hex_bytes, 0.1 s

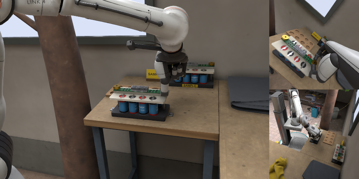R 81 347 774, -2 100 4, 13 -4 99, 8, tips 24 45 154, 25 85 156, 9 64 90, -14 59 80, -31 59 72. Base. Camera 438, -3 39 92, 100 7 0

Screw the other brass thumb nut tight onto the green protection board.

8008008008028048C2FFF800800800800800800800800800800800800800800800800800800
